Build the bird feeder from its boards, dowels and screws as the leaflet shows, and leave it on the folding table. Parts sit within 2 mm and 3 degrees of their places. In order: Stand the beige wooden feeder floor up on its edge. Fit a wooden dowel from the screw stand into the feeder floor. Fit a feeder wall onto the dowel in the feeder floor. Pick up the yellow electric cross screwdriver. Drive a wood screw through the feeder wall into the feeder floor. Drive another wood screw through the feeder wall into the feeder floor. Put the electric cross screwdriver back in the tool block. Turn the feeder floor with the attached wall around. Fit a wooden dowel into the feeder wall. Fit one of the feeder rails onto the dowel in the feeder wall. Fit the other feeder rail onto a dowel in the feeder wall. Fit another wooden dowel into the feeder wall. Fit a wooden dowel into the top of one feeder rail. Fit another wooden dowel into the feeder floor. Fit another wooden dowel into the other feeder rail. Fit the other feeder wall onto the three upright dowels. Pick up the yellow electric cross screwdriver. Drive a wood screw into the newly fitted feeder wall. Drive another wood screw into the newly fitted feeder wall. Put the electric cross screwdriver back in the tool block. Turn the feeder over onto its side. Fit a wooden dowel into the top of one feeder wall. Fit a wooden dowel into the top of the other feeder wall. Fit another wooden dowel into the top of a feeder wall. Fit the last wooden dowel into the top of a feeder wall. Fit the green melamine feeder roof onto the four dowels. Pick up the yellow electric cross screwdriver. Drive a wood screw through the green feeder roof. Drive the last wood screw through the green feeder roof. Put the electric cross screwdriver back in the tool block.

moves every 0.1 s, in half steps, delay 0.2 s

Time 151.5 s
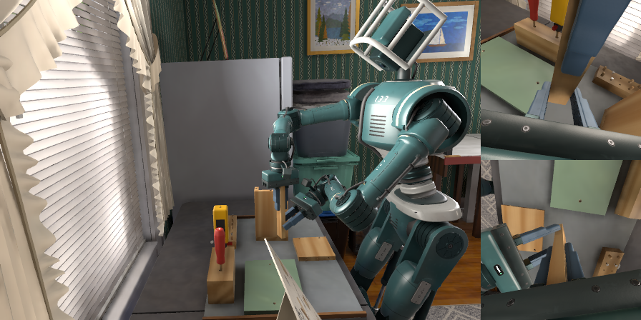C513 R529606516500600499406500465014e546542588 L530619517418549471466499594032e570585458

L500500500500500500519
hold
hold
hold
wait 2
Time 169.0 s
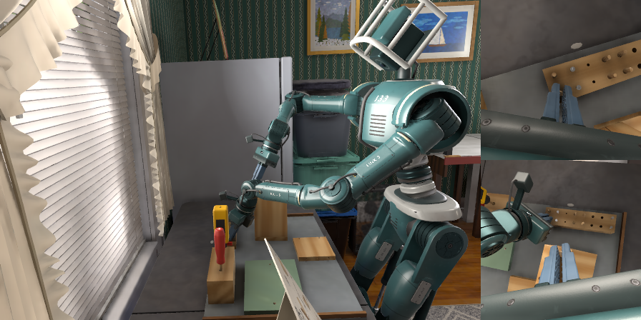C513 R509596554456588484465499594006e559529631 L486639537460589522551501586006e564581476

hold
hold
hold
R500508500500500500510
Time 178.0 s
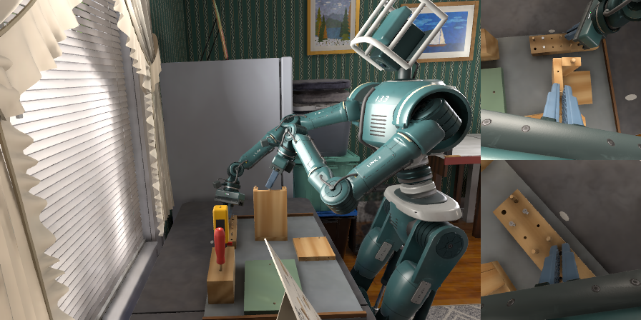C513 R479640565477589461413499550006e551552610 L522596549455588516534501594006e564581475

R498504502
hold
hold
hold
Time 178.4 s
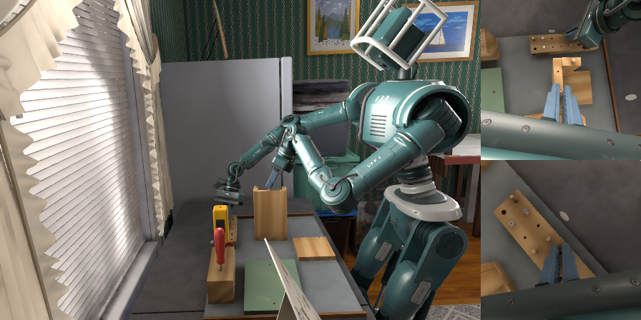C513 R479640565477589461413499550006e551552610 L522596549455588516534500594006e564581475

L498508500500500500510
L500502500500500500509
hold
L500492502
L500486500
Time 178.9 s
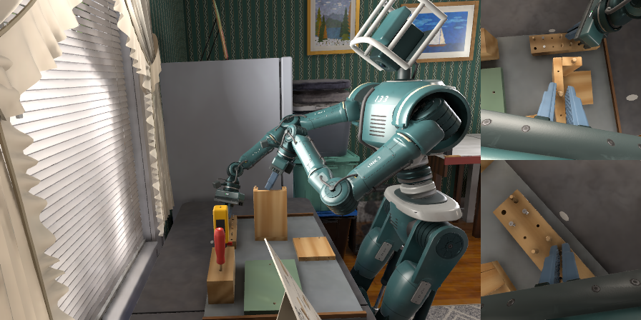C513 R479640565477589461413500550006e551552610 L522597549455588515534501594015e565581475

R498504500 L498476500498500496500
L498482496492500478500
L498494490485500460500e469454527
L500502486481500448500e462436523
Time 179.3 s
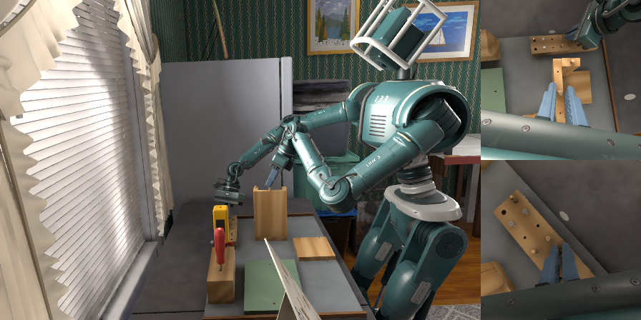C513 R479640565477589461413500550006e551552609 L522593548458589515534501594015e563579477

L500502484481500448500e462432519
L502510490487500462500e476454515
L502518492493500476500e488476506
L500526496496500490500e494488496
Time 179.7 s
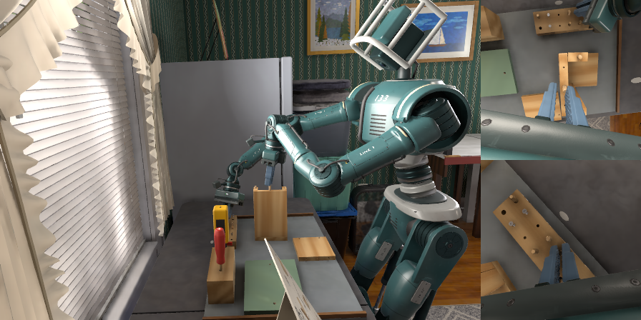C513 R479640565477589461413500550006e551552609 L522594546491600502534501594015e556566481

L500536498498500496500e496494488
L500548498e496498484
L500554496e498502482
L500554496e500504486
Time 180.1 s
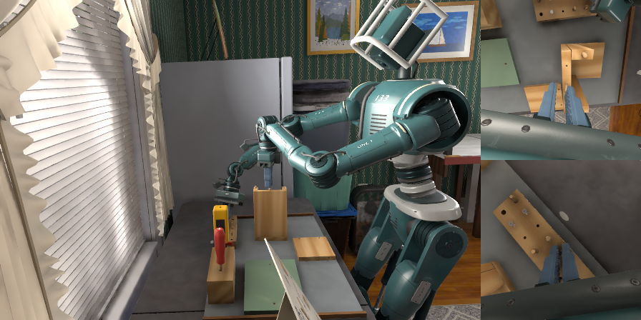C513 R479640565477589461413499550006e551552609 L522596546498600501535500594015e554563480

L500556496e502508490
hold
hold
hold
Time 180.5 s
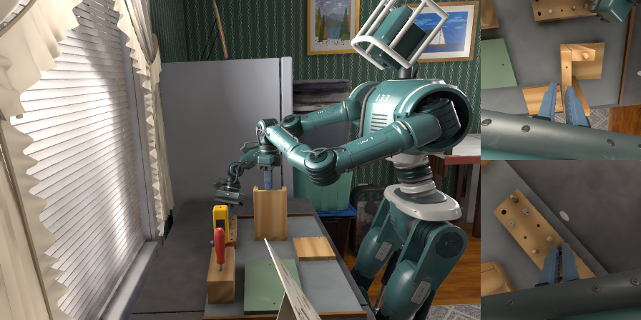C513 R479640565477589461413499550006e551552609 L522598546498600502535499594015e553561478

R496498502 L500536496
R496490502 L500520494
R496476502 L500490492e490478494
R498466500 L502460484e480448478
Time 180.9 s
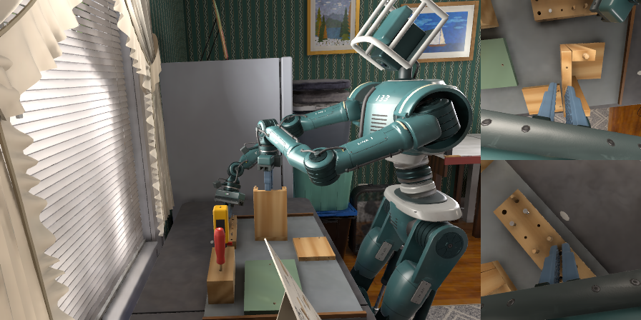C513 R479639565477589461413499550006e551551610 L522598546499600501535499594015e553561478

R500454500502496502500 L507434452e477426442
R506450500502488504500 L512432420e484416406
R514446500508466508500 L512448416e494426406
R520444502514442514500 L509464438e501448432
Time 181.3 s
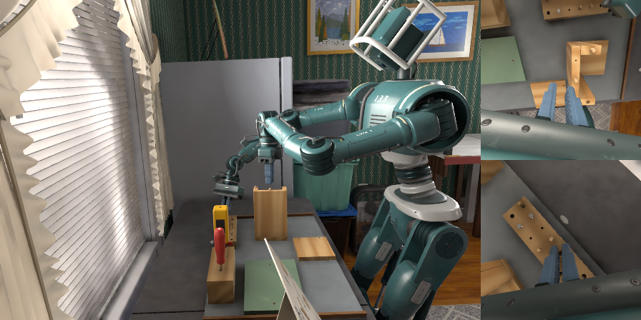C513 R479630565477589461412497547006e551544614 L523588536498600500535501594015e549547466

R524444507516430518500 L507482468
R528448507516426518500 L502494488
R528450507516426518500 L500500498
R528452507516426518500
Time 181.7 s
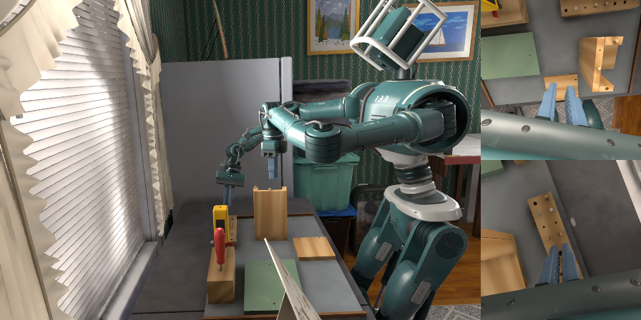C513 R483620566483591461401485508006e552539618 L524583528498600500535501594015e549541457

R528454509514428520500
R528456509514428520500
R528458509512426520500
R528460509512426520500
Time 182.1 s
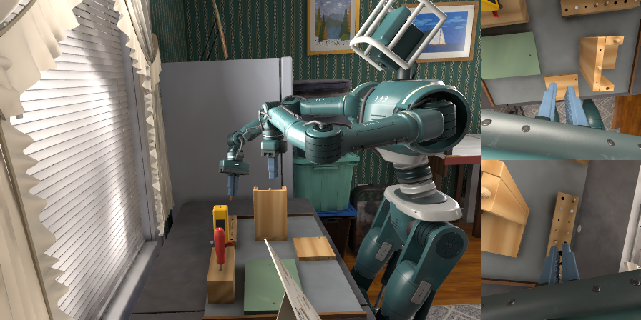C513 R489610567490593464415473455006e554533623 L524583527499600499535501594015e549541457

R530462509512426518500
R530462511512426520500
R530466509510428520500e514474518
R530468509510428520500e512476516
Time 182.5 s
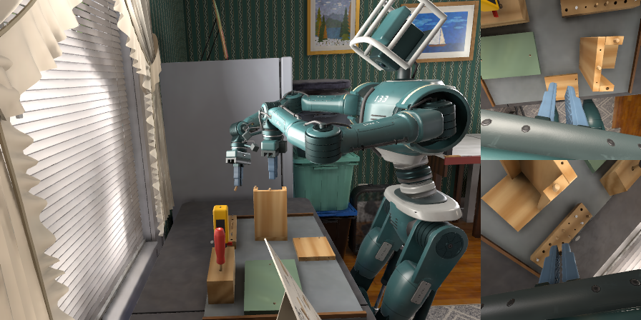C513 R495601569494595468455469416006e556528628 L524583528499600499535501594015e549541457

R530470507510426518500
R530470507510426518500
R530472507510426520500
R530474507510426520500
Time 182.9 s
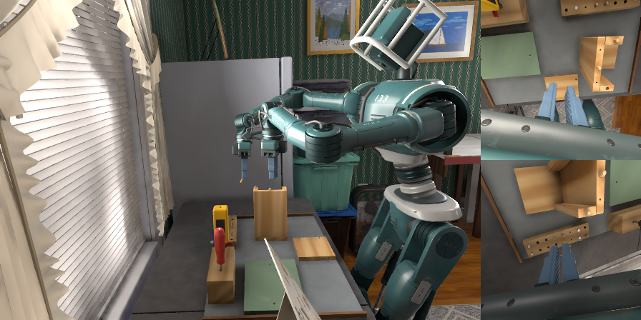C513 R501594571496596472509473404006e559524632 L524583528499600499535501594015e549541457

R528478505510428520500
R528480505510428520500
R530480503510426520500
R530482503510426518500e514484512
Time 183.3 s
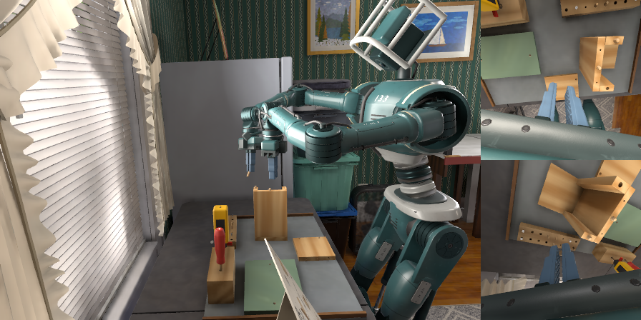C513 R508588572494597478566487426006e563521637 L524583528499600499535501594015e549541457

R528486501512426518500e512486510
R528488499512428520500e512494512
R528490497512428520500e512494512
R528492495512426520500
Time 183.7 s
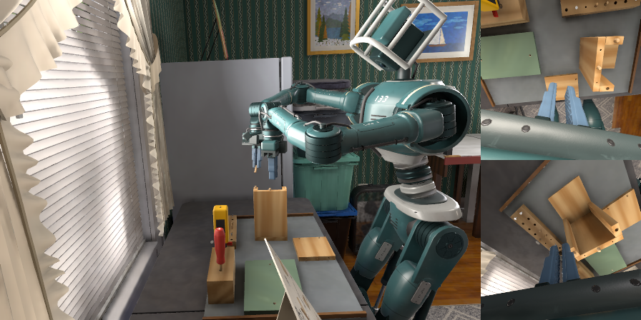C513 R513585572492598481593501463006e566519639 L524583527499600499535501594015e549541457

R526494493514426520500
R526496491514428520500
R526498489516428520500
R526500487516428520500
